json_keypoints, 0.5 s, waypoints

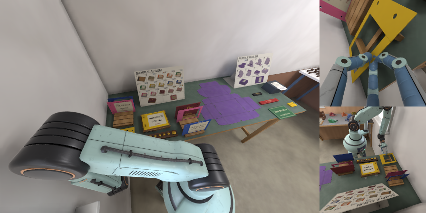R 378 170 45, 77 -33 -54, -49 21 -84, 1, tips 0 -10 146, 7 5 147, -5 4 147. Base. Head -43 50. Camera 27 157 731, 47 -45 -76, -69 -73 0
{"arm": {"points": [285.2, 210.2, 109.8, 383.3, 167.9, 54.0, 373.1, 172.3, 36.6], "thumb": [0.0, -9.8, 146.2], "index": [6.6, 4.9, 146.7], "middle": [-5.5, 4.3, 147.2]}, "base": [0.0, 0.0, 0.000], "head": [-0.757, 0.865]}

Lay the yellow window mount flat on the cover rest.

{"arm": {"points": [283.6, 211.1, 93.4, 381.3, 169.1, 37.0, 371.4, 173.3, 20.2], "thumb": [0.0, -5.8, 144.2], "index": [1.9, 1.5, 142.9], "middle": [0.6, 0.0, 142.3]}, "head": [-0.755, 0.865]}
